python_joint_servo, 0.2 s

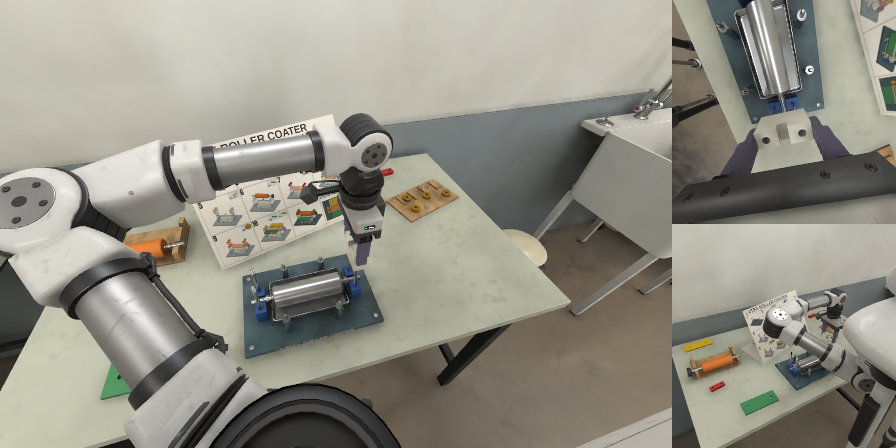R joints -42 108 78 126 69 89 5, 577 -152 167, 1 0 -100, 100 0 1, 68. Torso joints 605. Base. Head -15 45. Camera 248 -22 579, 68 -19 -71, -27 -96 0
arm.servo_j([-0.739, 1.881, 1.355, 2.201, 1.201, 1.559, 0.080])
arm.gripper.move(0.068)
torso.move(0.605)
base.move(0.000, 0.000, 0.000)
head.move(-0.268, 0.788)

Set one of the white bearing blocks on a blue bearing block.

arm.servo_j([-0.738, 1.875, 1.369, 2.208, 1.214, 1.551, 0.077])
arm.gripper.move(0.055)
